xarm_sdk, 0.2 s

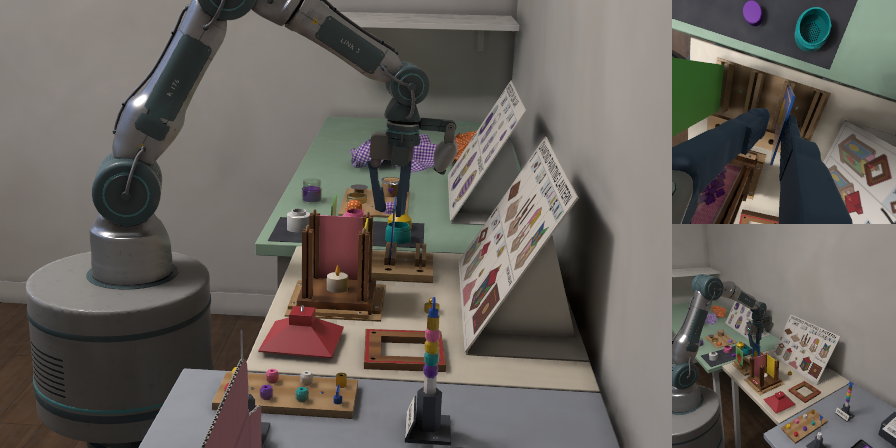R 442 -310 107, -3 4 -100, 62 -78 -5, 20. Base. Camera -904 -1454 637, 68 66 -30, 70 -71 1
arm.set_servo_cartesian([442.2, -310.1, 107.4, -177.3, 0.1, 38.6])
arm.set_gripper_position(189)
base.move(0.0, 0.0, 0.0)

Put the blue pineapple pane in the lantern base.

arm.set_servo_cartesian([442.1, -310.0, 104.9, -177.3, 0.1, 38.6])
base.move(-0.2, 0.2, 0.0)
